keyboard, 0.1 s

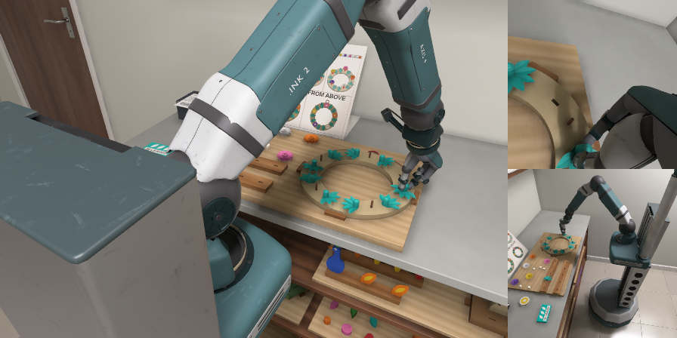R 353 535 712, -30 95 7, 92 27 29, 3, tips 15 33 125, 16 59 126, 6 44 64. Base. Camera 595, -2 56 83, 100 3 0

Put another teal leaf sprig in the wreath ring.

> a1 w2 x3
